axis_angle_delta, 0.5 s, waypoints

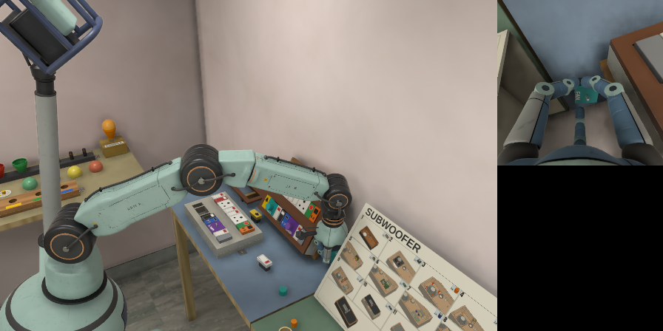R 620 -180 845, 5 9 -99, 65 75 10, 40, tips 0 -10 147, 9 5 147, -55 31 147. Base. Camera 60 -991 1735, 31 80 -51, 93 -38 -2

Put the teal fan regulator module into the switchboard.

position: 0.4 0.1 -1.1; rotation: -0.69 -0.70 -0.17 0.1; gripper: 3.7; thumb: 0.0 0.1 0.0; index: 0.0 0.0 0.0; middle: 0.6 -0.4 0.0
base: 0.0 0.0 0.0
